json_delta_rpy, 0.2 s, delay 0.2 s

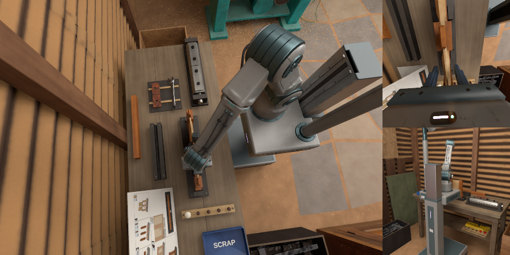R 428 229 232, 0 -1 -100, -100 1 0, 40. Base. Camera 457 318 1072, -4 -29 -96, -99 13 0

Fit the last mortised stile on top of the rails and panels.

{"arm": {"position": {"x": 26.2, "y": -16.3, "z": 16.8}, "rotation": {"roll": 5.2, "pitch": -0.3, "yaw": -0.5}}}
